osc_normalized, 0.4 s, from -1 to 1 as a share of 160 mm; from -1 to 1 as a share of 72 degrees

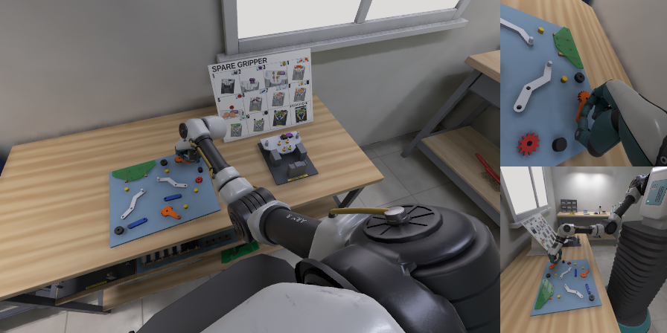R 617 -118 833, 3 3 -100, 78 63 5, 0, tips 18 37 106, 19 53 108, 7 43 69, -10 40 61, -21 40 55. Base. Head -31 53. Camera 61 -41 1493, 51 -31 -80, -52 -85 1

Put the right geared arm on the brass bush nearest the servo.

[-0.001, 0.001, 0.043, 0.000, 0.000, 0.000, 1.00, -0.003, 0.008, -0.002, 0.002, -0.008, 0.001, 0.000, 0.001, -0.024, 0.001, 0.003, -0.015, -0.004, 0.001, -0.016, 0.000, 0.000, 0.000, 0.000, 0.000]
